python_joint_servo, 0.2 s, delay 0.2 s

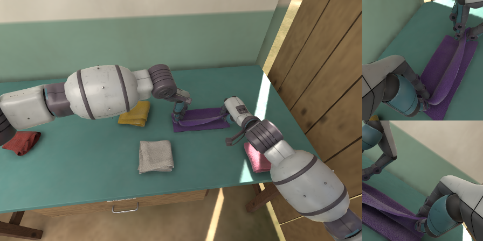R joints 19 37 -15 122 2 -44 36, 667 -246 862, 51 5 -86, 85 9 52, 0, tips 22 43 155, 29 63 155, 6 59 154. L joints 91 30 -90 101 52 -64 46, 680 -49 852, -15 9 -99, -84 52 17, 0, tips 19 -46 153, 30 -65 155, 6 -62 153. Torso joints 492. Base. Head -6 52. Camera 183 -7 1452, 62 -6 -78, -10 -99 0
right.servo_j([0.328, 0.653, -0.267, 2.127, 0.029, -0.765, 0.633])
right.gripper.move(0.000)
right.move_thumb(0.022, 0.043, 0.155)
right.move_index(0.029, 0.063, 0.155)
right.move_middle(0.006, 0.059, 0.154)
left.servo_j([1.590, 0.517, -1.565, 1.763, 0.899, -1.116, 0.808])
left.gripper.move(0.000)
left.move_thumb(0.019, -0.046, 0.153)
left.move_index(0.030, -0.065, 0.155)
left.move_middle(0.006, -0.062, 0.153)
torso.move(0.492)
base.move(0.000, 0.000, 0.000)
head.move(-0.101, 0.901)

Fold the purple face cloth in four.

right.servo_j([0.268, 0.624, -0.245, 2.113, -0.053, -0.667, 0.653])
right.move_thumb(0.023, 0.068, 0.146)
right.move_index(0.029, 0.051, 0.150)
right.move_middle(0.007, 0.055, 0.151)
left.servo_j([1.563, 0.529, -1.571, 1.778, 0.829, -1.080, 0.838])
left.move_thumb(0.023, -0.067, 0.146)
left.move_index(0.029, -0.050, 0.149)
left.move_middle(0.007, -0.058, 0.152)
head.move(-0.100, 0.900)
